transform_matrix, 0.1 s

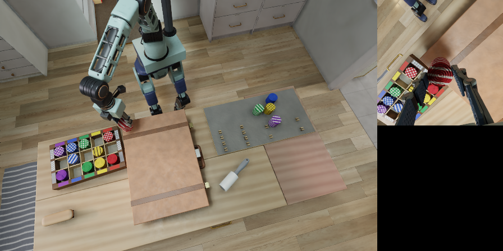R 435 -317 290, 0 2 -100, 67 75 1, 54. Base. Camera 888 -196 1116, -34 16 -93, 44 90 -1
matrix: -0.745 0.667 -0.002 0.435 0.667 0.745 0.015 -0.317 0.012 0.010 -1.000 0.290; gripper: 0.054
base: 0.000 0.000 0.000

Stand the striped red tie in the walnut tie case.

matrix: -0.709 0.705 0.000 0.434 0.705 0.709 0.003 -0.367 0.002 0.002 -1.000 0.275; gripper: 0.048
